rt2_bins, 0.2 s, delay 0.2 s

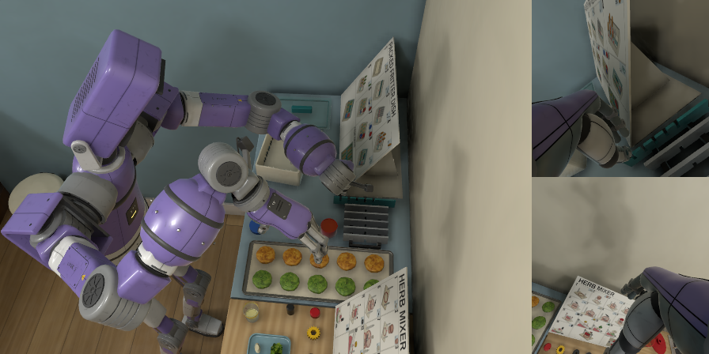R 521 -87 509, 0 0 -100, 100 0 0, 96, tips 15 -12 123, 21 106 124, 4 106 125, -13 107 122. L 518 335 89, 0 0 -100, 17 -98 0, 13, tips 15 -33 125, 24 -61 126, 7 -61 125, -10 -40 66. Base. Camera 717 -549 1395, -27 53 -81, 93 36 -8

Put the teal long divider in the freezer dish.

0 128 128 128 128 128 128 0 128 128 128 128 128 128 128 128 128 128 128 128 128 128 128 128 128 128 222 128 128 128 128 128 128 128 128 128 128 128 128 128 128 128
